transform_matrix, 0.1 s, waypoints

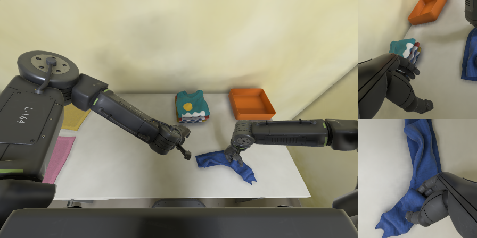R 312 -260 821, -49 -50 -71, 50 51 -70, 26, tips 13 21 104, 18 58 105, 3 60 106, -11 58 102, -23 60 91. L 378 -18 904, -1 0 -100, -87 50 1, 53, tips 13 -6 105, 18 -72 105, 3 -72 105, -11 -72 103, -23 -74 92. Base. Head 0 54. Camera 127 -1 1423, 58 0 -81, 0 -100 0
right matrix: -0.717 0.499 -0.486 0.312 0.697 0.510 -0.504 -0.260 -0.004 -0.700 -0.714 0.821; gripper: 0.026; thumb: 0.013 0.021 0.104; index: 0.018 0.058 0.105; middle: 0.003 0.060 0.106; ring: -0.011 0.058 0.102; little: -0.023 0.060 0.091
left matrix: -0.500 -0.866 -0.005 0.378 -0.866 0.500 0.001 -0.018 0.002 0.005 -1.000 0.904; gripper: 0.053; thumb: 0.013 -0.006 0.105; index: 0.018 -0.072 0.105; middle: 0.003 -0.072 0.105; ring: -0.011 -0.072 0.103; little: -0.023 -0.074 0.092
base: 0.000 0.000 0.000
head: -0.002 0.948

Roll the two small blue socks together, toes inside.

right matrix: -0.737 0.583 -0.342 0.316 0.676 0.637 -0.371 -0.257 0.001 -0.505 -0.863 0.841; thumb: 0.013 0.020 0.105; index: 0.017 0.059 0.105; middle: 0.003 0.058 0.106; little: -0.023 0.061 0.091
left matrix: -0.487 -0.873 -0.006 0.378 -0.873 0.487 0.002 -0.018 0.001 0.006 -1.000 0.904; gripper: 0.054; thumb: 0.013 -0.005 0.105; index: 0.018 -0.073 0.105; middle: 0.004 -0.073 0.105; ring: -0.010 -0.071 0.102; little: -0.024 -0.074 0.092
head: 0.001 0.943
